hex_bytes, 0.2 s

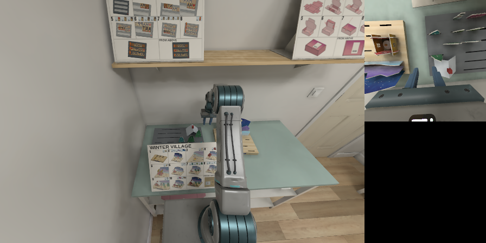R 188 638 665, 0 100 -1, -100 0 -2, 34. Base. Head -3 43. Camera 810, 0 68 73, 100 0 0

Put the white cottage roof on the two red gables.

6F69EA8A48057EC7B9B05800800800800800
